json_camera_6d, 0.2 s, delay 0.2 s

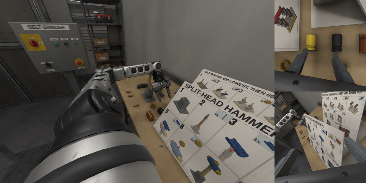R 339 150 42, -8 -20 98, 94 31 14, 110. L 178 42 596, 34 90 28, -94 35 3, 56. Base. Head 66 33. Camera 463, 0 -84 -55
{"right": {"position": [0.339, 0.150, 0.042], "rotation": [0.331, -0.930, -0.159, 0.940, 0.310, 0.142], "gripper": 0.110}, "left": {"position": [0.178, 0.042, 0.596], "rotation": [0.072, 0.267, -0.961, -0.937, 0.349, 0.027], "gripper": 0.056}, "base": [0.000, 0.000, 0.000], "head": [1.149, 0.582]}

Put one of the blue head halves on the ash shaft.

{"right": {"position": [0.339, 0.150, 0.042], "rotation": [0.331, -0.930, -0.160, 0.940, 0.310, 0.143], "gripper": 0.110}, "left": {"position": [0.231, 0.058, 0.593], "rotation": [0.266, 0.029, -0.964, -0.940, 0.228, -0.252], "gripper": 0.056}, "base": [0.000, 0.000, 0.000], "head": [1.149, 0.582]}
